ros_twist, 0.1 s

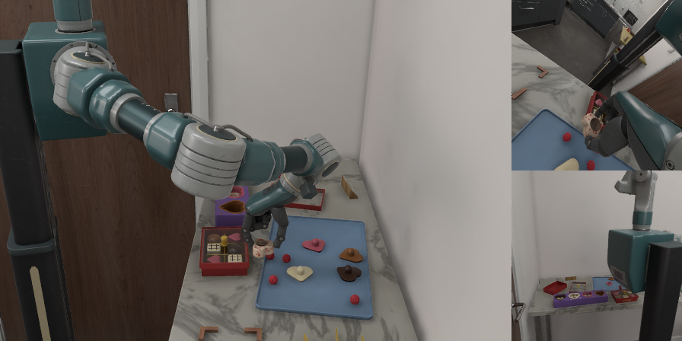R 389 -261 94, 0 0 -100, -94 35 0, 24, tips 15 19 124, 15 73 126, 7 44 65, -10 41 58, -21 40 53. Base. Camera 97 -1210 716, 25 87 -42, 96 -27 1

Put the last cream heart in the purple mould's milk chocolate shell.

twist: {linear: {x: -0.001, y: 0.163, z: 0.002}, angular: {x: -0.01, y: -0.02, z: 0.63}}
gripper: {position: 0.010}
thumb: {thumb_x: 0.000, thumb_y: 0.000, thumb_z: 0.000}
index: {index_x: 0.000, index_y: 0.000, index_z: 0.000}
middle: {middle_x: 0.000, middle_y: 0.000, middle_z: 0.000}
ring: {ring_x: 0.000, ring_y: 0.000, ring_z: 0.000}
little: {little_x: 0.000, little_y: 0.000, little_z: 0.000}
cmd_vel: {linear: {x: 0.000, y: 0.000}, angular: {z: 0.00}}
